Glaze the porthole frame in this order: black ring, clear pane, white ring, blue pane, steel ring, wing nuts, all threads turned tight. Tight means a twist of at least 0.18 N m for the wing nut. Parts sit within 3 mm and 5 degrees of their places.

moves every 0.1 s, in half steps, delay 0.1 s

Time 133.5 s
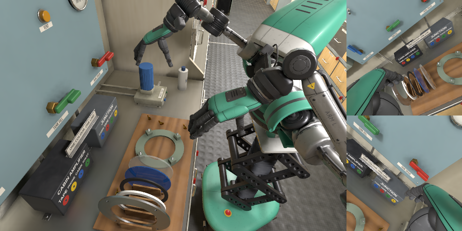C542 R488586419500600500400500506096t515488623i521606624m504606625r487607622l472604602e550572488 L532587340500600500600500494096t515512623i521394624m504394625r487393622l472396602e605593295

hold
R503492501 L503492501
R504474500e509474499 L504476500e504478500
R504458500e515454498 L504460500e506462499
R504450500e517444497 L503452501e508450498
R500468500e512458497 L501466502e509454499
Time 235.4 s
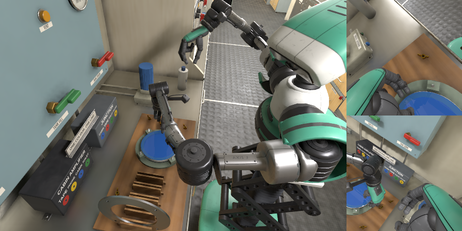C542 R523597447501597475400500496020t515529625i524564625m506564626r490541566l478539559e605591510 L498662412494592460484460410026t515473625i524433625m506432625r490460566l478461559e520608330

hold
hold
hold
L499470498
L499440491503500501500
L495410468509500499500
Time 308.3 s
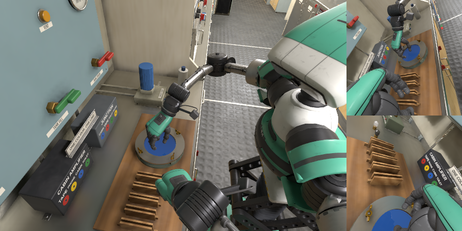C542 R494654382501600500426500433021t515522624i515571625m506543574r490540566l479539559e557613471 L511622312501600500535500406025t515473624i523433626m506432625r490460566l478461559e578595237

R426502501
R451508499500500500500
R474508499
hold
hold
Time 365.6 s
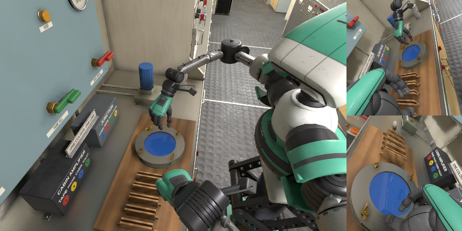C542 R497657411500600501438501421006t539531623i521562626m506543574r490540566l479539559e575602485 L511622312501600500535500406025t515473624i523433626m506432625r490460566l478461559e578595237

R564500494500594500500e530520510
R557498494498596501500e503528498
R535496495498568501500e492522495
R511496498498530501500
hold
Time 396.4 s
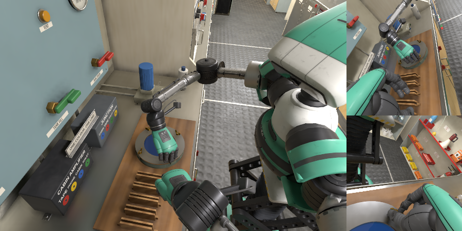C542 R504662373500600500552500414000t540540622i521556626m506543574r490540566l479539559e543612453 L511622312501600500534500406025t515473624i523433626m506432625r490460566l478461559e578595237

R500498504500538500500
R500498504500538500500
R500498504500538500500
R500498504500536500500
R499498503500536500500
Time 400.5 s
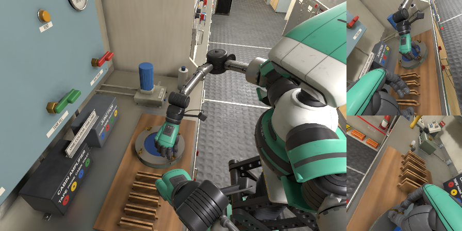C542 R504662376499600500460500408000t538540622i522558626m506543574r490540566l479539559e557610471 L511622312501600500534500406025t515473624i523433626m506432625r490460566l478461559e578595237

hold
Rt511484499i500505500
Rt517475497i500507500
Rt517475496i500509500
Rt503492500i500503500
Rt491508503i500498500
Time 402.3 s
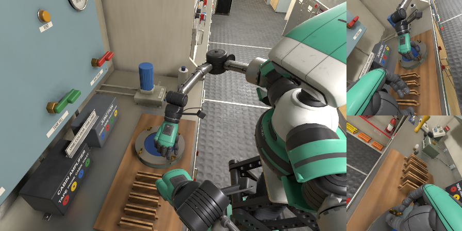C542 R504660376500600500470500405006t539532623i521562625m506543574r490540566l479539559e555609470 L511622312501600500535500406025t515473624i523433626m506432625r490460566l478461559e578595237

R480480502500496500500
R462492514500564500500e509476515
R449500524500604500500
R443498525498614501500
R436498522498614501500
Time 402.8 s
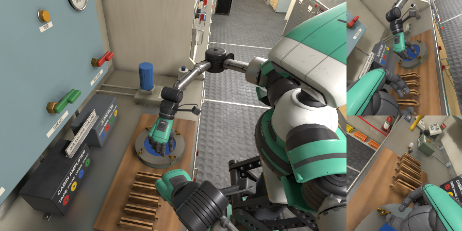C542 R497657378500600501455501411006t539532623i521562625m506543574r490540566l479539559e554606469 L511622312501600500534500406025t515473624i523433626m506432625r490460566l478461559e578595237

R433498520499614503500
R435498516501616502500e459498452
R438498514501616502500e450498437
R448498510501616502500e445500421
R460498508502608503500e451508415
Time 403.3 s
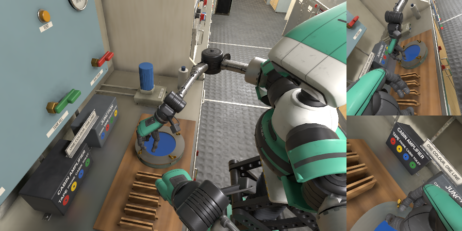C542 R482657382501600500401501489006t539532623i521562625m506543574r490540566l479539559e547605461 L511622312501600500535500406025t515473624i523433626m506432625r490460566l478461559e578595237

R478496502502572503500e468504440
hold
hold
hold
hold
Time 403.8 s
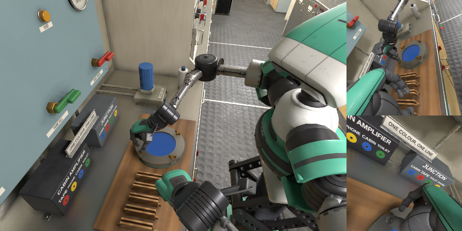C542 R476656383500600500408500539006t539532623i521562625m506543574r490540566l479539559e541606450 L511622312501600500534500406025t515473624i523433626m506432625r490460566l478461559e578595237

R500512500
R500524500
R501528502
R500522500
R500514500
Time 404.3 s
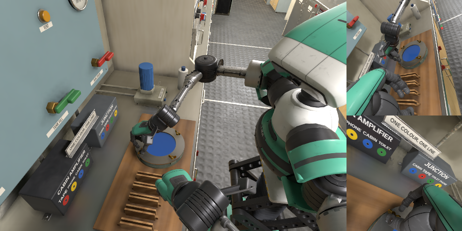C542 R476660383500600500408500539006t539532623i521562625m506543574r490540566l479539559e541608449 L511622312501600500535500406025t515473624i523433626m506432625r490460566l478461559e578595237

hold
hold
hold
Rt499507500i500492500
hold
Ri500495500
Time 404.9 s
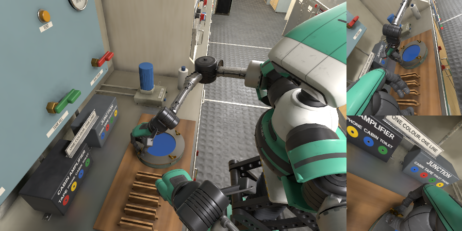C542 R476662383500600500408500539004t539533623i521561625m506543574r490540566l479539559e541609449 L511622312501600500535500406025t515473624i523433626m506432625r490460566l478461559e578595237

hold
Rt500503499
Rt500505498i501499500
Rt500506497
Rt501505498i501498500
hold
Ri499497499
Ri498496499
Rt501504500i498496498
hold
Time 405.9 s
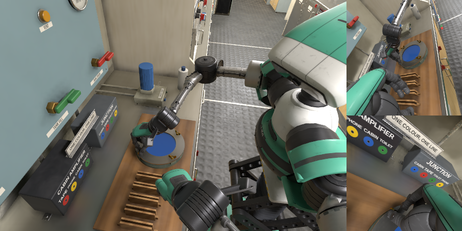C542 R476662383500600500408500539000t539539622i520555626m506543574r490540566l479539559e541609449 L511622312501600500535500406025t515473624i523433626m506432625r490460566l478461559e578595237

R500498500500508500500
R502500499500524500500
R503500498500534500500
R503500498500538500500
R503500498500540500500
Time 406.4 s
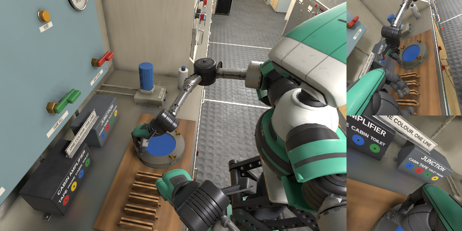C542 R477661383500600500416500554000t540538624i520555625m506543574r490540566l479539559e540609446 L511622312501600500535500406025t515473624i523433626m506432625r490460566l478461559e578595237

R503500498500540500500t499501499i502500501
R502500496502538499500t498502497
R502502496502538499500t498504496i503499500
R502502496500540500500t501507495i502497499
R502500496498540501500t501511495i500497498
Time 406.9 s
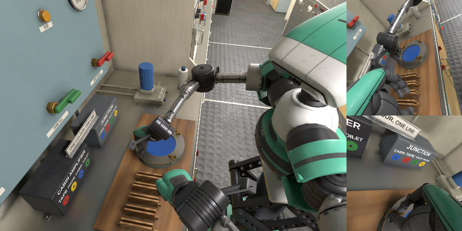C542 R478662382500600500438500579000t537535622i523557626m506543574r490540566l479539559e537612437 L511622312501600500535500406025t515473624i523433626m506432625r490460566l478461559e578595237

R502498496500538500500t501512497i498496498
R501498497500538500500
R501498497500538500500
R502500499500536500500
R502500499500534500500
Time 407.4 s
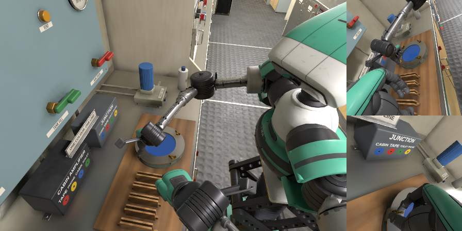C542 R478662381500600500467500594000t536537623i522559626m506543574r490540566l479539559e536614428 L511622312501600500535500406025t515473624i523433626m506432625r490460566l478461559e578595237

R500500500500534500500
R500498500500530500500
R500498500500522500500
R499500503500514500500
R499500503500512500500
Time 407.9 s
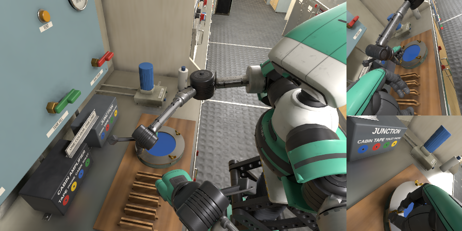C542 R478662380499600500490500600000t536537623i522560626m506543574r490540566l479539559e534609421 L511622312501600500535500406025t515473624i523433626m506432625r490460566l478461559e578595237

R499500503500512500500
R501500502499512498500t513511493
R501500502499512498500t515511493
R499500503500512500500
R497498502500512500500t512511493i499493498
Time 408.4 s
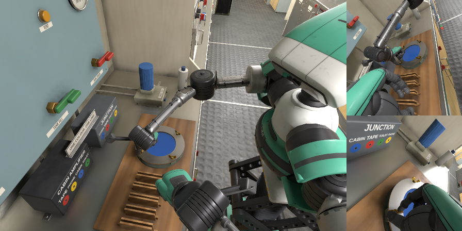C542 R479662380500600499499501600000t540537622i523559626m506543574r490540566l479539559e534607419 L511622312501600500535500406025t515473624i523433626m506432625r490460566l478461559e578595237

R497498502500512500500t511512493
R497498502500512500500t509512493i499493498
R502500499500512500500t489507500i499495498
R502498496500508500500t488502502i499496499
Rt492501501
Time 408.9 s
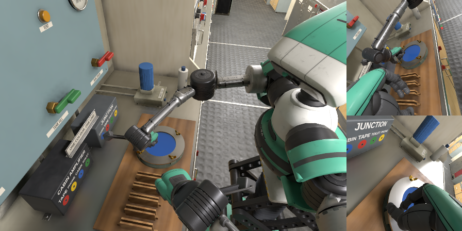C542 R478662380500600500510500599000t547549617i522556625m506543574r490540566l479539559e534606416 L510622313501600500534500406025t515473624i523433626m506432625r490460566l478461559e578595237

Rt494498502
hold
Rt497496503i499496499
Rt498488505i500505500e499490498
Rt501473505i500508500
Rt504470505i501508500
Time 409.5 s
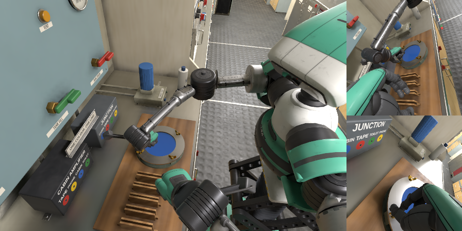C542 R478661380499600500511500599000t542549617i521558626m506543574r490540566l479539559e534605415 L511622312501600500534500406025t515473624i523433626m506432625r490460566l478461559e578595237

Rt507467504i501503500
Rt508460503i500498500
Rt507455502
Rt500457502i500497500
Rt493505503i499499500
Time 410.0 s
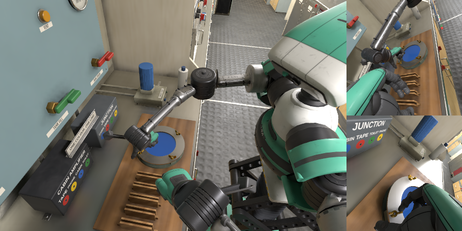C542 R479662379500600500511500599033t551505621i522562626m506543574r490540566l479539559e534604415 L511622312501600500535500406025t515473624i523433626m506432625r490460566l478461559e578595237

Rt492527503
Rt494531501i499496499
Rt498520498i500495498
Ri500495498
hold
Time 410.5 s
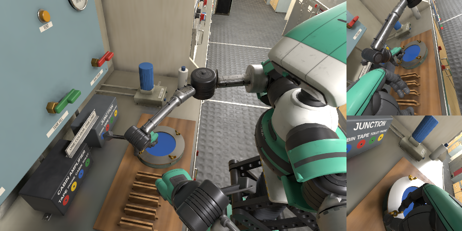C542 R479662380500600500510500599007t543530622i521561625m506543574r490540566l479539559e534604415 L511622312501600500535500406025t515473624i523433626m506432625r490460566l478461559e578595237

Rt499504499i500496499
R501494502500492500500t499506499i500496500
R501486502500478500500t498507499i500497500
R500476504500458500500t499508498e499462540
R500472507499438498500t499508497e501450560
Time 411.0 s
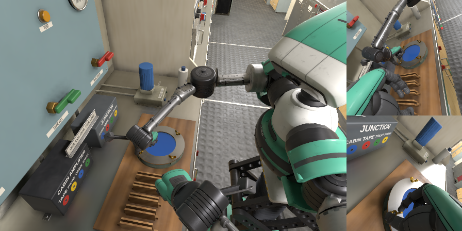C542 R479660380500600500500500600003t541534622i522560626m506543574r490540566l479539559e533603417 L511622312501600500535500406025t515473624i523433626m506432625r490460566l478461559e578595237

R504476511499420498500t500504498i499498499e506454580
R515488510498404501500t500496502i500502500e513464595
R522494505498398501500t499493503i500503500e522466599
R520498502500430500500t498494503i500503500
Rt498496501
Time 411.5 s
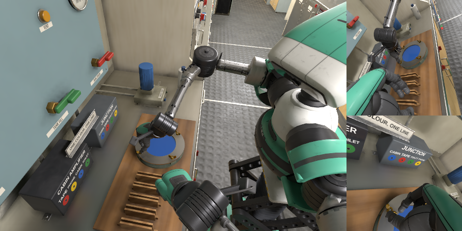C542 R481657382500600500432501573002t541535622i521560625m506543574r490540566l479539559e536593437 L511622312501600500535500406025t515473624i523433626m506432625r490460566l478461559e578595237

R503502498500496500500t499498501
Ri500501500
R500500500
hold
R504498502500490500500
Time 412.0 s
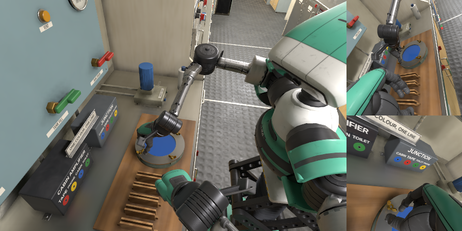C542 R482657381500600500428500569006t539532623i521562625m506543574r490540566l479539559e537592440 L511622312501600500535500406025t515473624i523433626m506432625r490460566l478461559e578594237

R511498503500464500500
R521496504500436500500
R532496502500410500500e539486584
R540498497500396500500e549486592
R544498492498392501500e552490583
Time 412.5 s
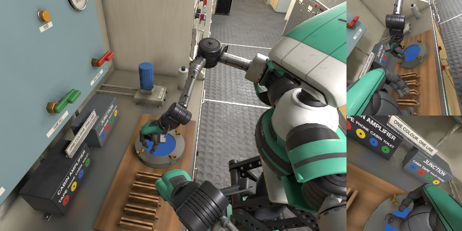C542 R487656382501600500404500527006t539532623i521562625m506543574r490540566l479539559e541590451 L511622312501600500534500406025t515473624i523433626m506432625r490460566l478461559e578594237

R545500489498390501500e554498577
R543496486498390501500e550500563
R542502484499392498500e538498543
R535496484497400499500e523488523
R530500484497408499500e512494512
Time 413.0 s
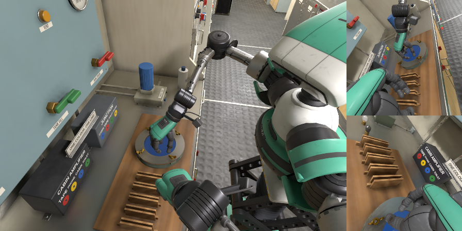C542 R497656379500600501416501445006t539532623i521562625m506543574r490540566l479539559e553589468 L511622312501600500535500406025t515473624i523433626m506432625r490460566l478461559e578594237

R526502484499412498500e500520504
R520494483500412500500e491552496
R522504487499422498500e486570492
R512502493497452499500
hold
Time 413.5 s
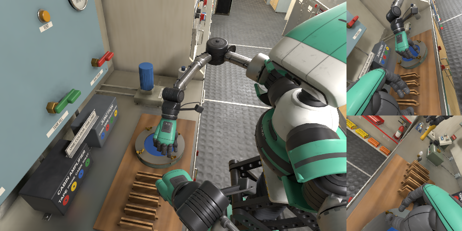C542 R504656375500600500482500402006t539532623i521562625m506543574r490540566l479539559e553596468 L511622312501600500535500406025t515473624i523433626m506432625r490460566l478461559e578594237

hold
hold
R502514499
R502526499502500499500
R500530500
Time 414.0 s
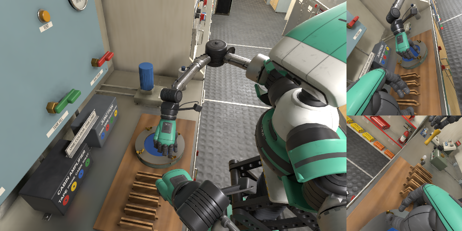C542 R504658375500600500485500401006t539532623i521562625m506543574r490540566l479539559e552598468 L511622312501600500535500406025t515473624i523433626m506432625r490460566l478461559e578594237

R500522500
R500512500
hold
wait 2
Rt499507500i500493500
hold
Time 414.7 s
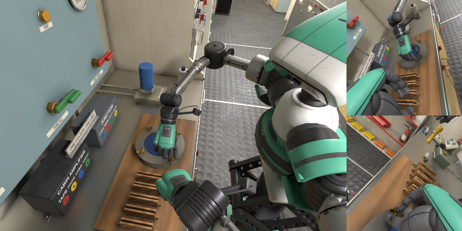C542 R504662375500600500485500401006t539532623i521562625m506543574r490540566l479539559e552600467 L511622312501600500535500406025t515473624i523433626m506432625r490460566l478461559e578594237

hold
hold
Ri500497499
Rt500502498
Rt500503497i500496499
Rt501504497i499495499
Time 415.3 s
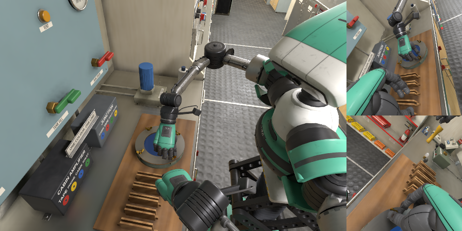C542 R504662375500600500485500401000t539538623i521556625m506543574r490540566l479539559e552600467 L511622312501600500535500406025t515473624i523433626m506432625r490460566l478461559e578594237

hold
Rt501503500
hold
Ri500497499
Rt501503499i501498499
R503500501500508500500
R502500503500520500500
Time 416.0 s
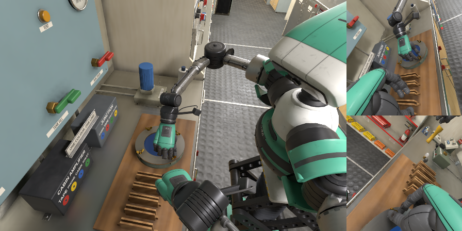C542 R504662375500600500485500401000t539539622i521555626m506543574r490540566l479539559e552600467 L511622312501600500535500406025t515473624i523433626m506432625r490460566l478461559e578594237

R504500502500530500500
R504500502500534500500
R504500502500534500500
R504500502500534500500t507504497i499499499
R504500502500534500500t511505496i498498499
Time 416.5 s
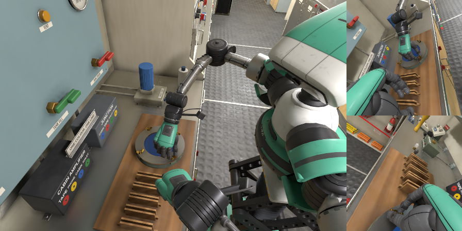C542 R504662376501600500463501407000t539538623i522557626m506543574r490540566l479539559e554597470 L511622312501600500535500406025t515473624i523433626m506432625r490460566l478461559e578594237

R504500502500534500500t514505495i498496499
R504498502500534500500t514506494i498493498
R502498503501534502500t506505497i500491498
R503500505501534502500t494501501i500489496
R501500502500500500500t490500503i501488496
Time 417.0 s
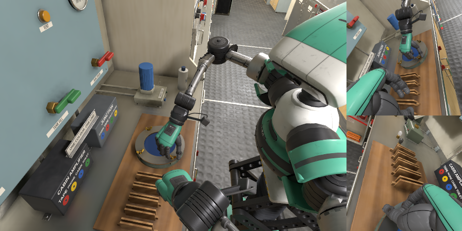C542 R505662376501600500438501422000t555542617i520557626m506543574r490540566l479539559e555596471 L511622312501600500535500406025t515473624i523433626m506432625r490460566l478461559e578594237

Rt491500502i501488495
Rt494500501i501489495
Rt490500502i500492496
Rt487500503
Rt485500503i497495498
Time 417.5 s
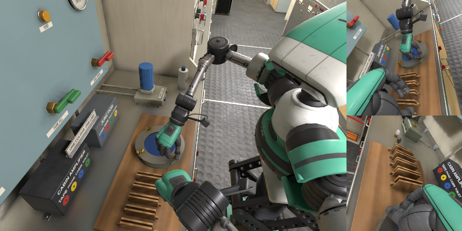C542 R505662376501600500437500422000t546542619i523554625m506543574r490540566l479539559e555596471 L511622312501600500535500406025t515473624i523433626m506432625r490460566l478461559e578594237

R498502508500508500500t486500503i497498500
R496502509502522499500t489499502i497502502
R496502509503534498500t494499501i497505502
R498502508505538497500t500498501i498510503
R500504507505540497500t508498499i501513503
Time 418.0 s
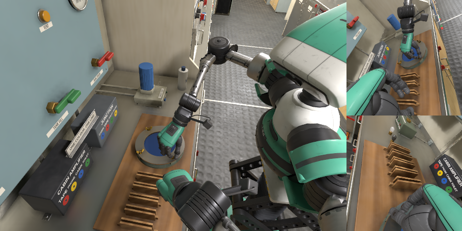C542 R506661375502600500428501431000t538544621i519552625m506543574r490540566l479539559e555596470 L511622312501600500535500406025t515473624i523433626m506432625r490460566l478461559e578594237

R500504507503540498500t513499498i505513503
R499502503502530499500t506500499i503495498
R502498499i501490497
R502500499500494500500i499492498
R501500502i498492498
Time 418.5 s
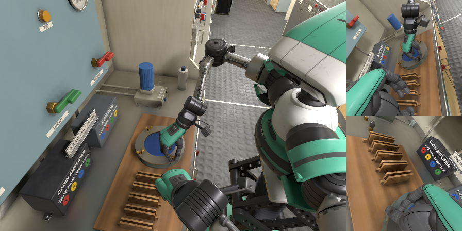C542 R506661376503600501412504452000t547542620i522559626m506543574r490540566l479539559e552597468 L510622313501600500534500406025t515473624i523433626m506432625r490460566l478461559e578594237

Ri498491497
Ri498489496
Ri498488495
R502500503t493489504i499495498
Rt493489503i500499498
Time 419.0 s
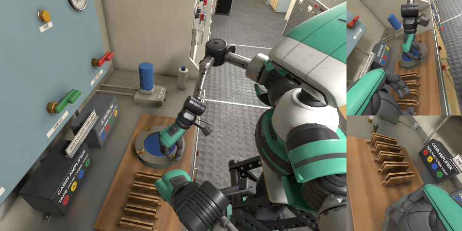C542 R506661376503600501414503449000t546542620i520556626m506543574r490540566l479539559e553597468 L511622312501600500535500406025t515473624i523433626m506432625r490460566l478461559e578594237

Ri502502499
Ri503504500
Ri503504501
Ri502502502
Ri500499501
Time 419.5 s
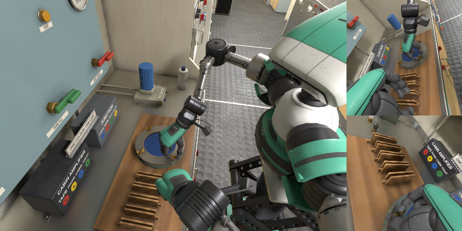C542 R506661376503600501414504449006t540532623i523562626m506543574r490540566l479539559e553597469 L511622312501600500534500406025t515473624i523433626m506432625r490460566l478461559e578594237

Ri498498500
hold
hold
R500490500498484504500i499498499
R497482499497466507500i498497499
R496476498498444504500i498496499
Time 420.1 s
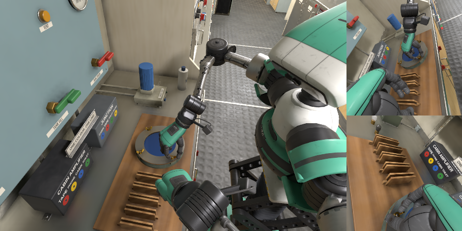C542 R506660376502600501418502443005t539531623i521560626m506543574r490540566l479539559e554597469 L511622312501600500535500406025t515473624i523433626m506432625r490460566l478461559e578594237

R493478497498430501500i499497500
R491484496497422499500i501500500
R488494500498418501500i501503500
R491498501498428501500i501504500
R496500500498458501500
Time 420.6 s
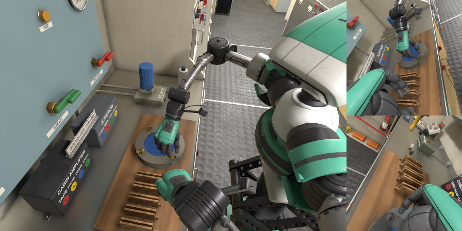C542 R504657376500600501460501408004t539531623i520558626m506543574r490540566l479539559e555596470 L511622312501600500535500406025t515473624i523433626m506432625r490460566l478461559e578594237

hold
R503500501500498500500
Ri500501500
hold
R500504500500496500500
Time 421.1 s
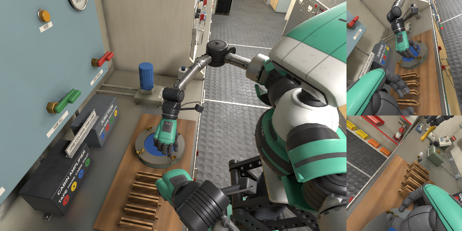C542 R504657376500600500478500402006t539532623i521562626m506543574r490540566l479539559e554599469 L511622312501600500535500406025t515473624i523433626m506432625r490460566l478461559e578594237

R499508498502492499500
R501512497502490499500
R501512497500490500500
R501512497500490500500
R502510499
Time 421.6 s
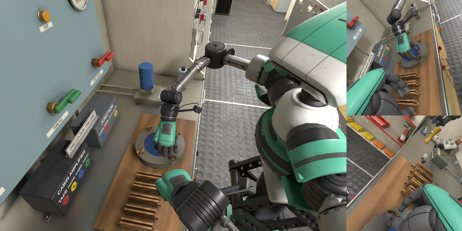C542 R504659375500600500485500401006t539532623i521562626m506543574r490540566l479539559e553600468 L511622312501600500535500406025t515473624i523433626m506432625r490460566l478461559e578594237

R502512499500496500500
R500512500
R500510500
R500506500
hold
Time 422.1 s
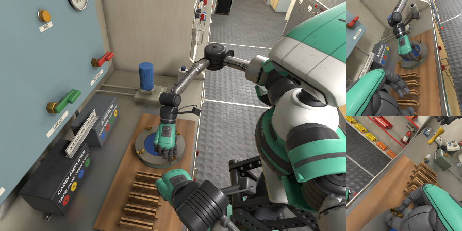C542 R504662375500600500488500401006t539532623i521562626m506543574r490540566l479539559e552602467 L511622312501600500535500406025t515473624i523433626m506432625r490460566l478461559e578594237

R500502500
hold
R500502500
hold
R501504502i501500499
hold
R500500500
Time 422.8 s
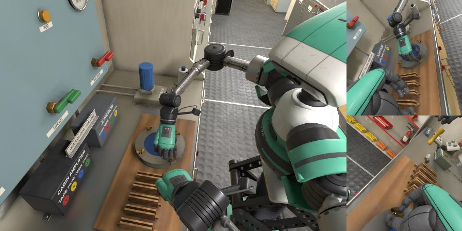C542 R504662375500600500487500401006t539532623i521562625m506543574r490540566l479539559e552603467 L511622312501600500535500406025t515473624i523433626m506432625r490460566l478461559e578594237

R500498500
Ri500501501
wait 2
Ri499499500
hold
Ri498498500
R500498500i499500500
Ri501501500
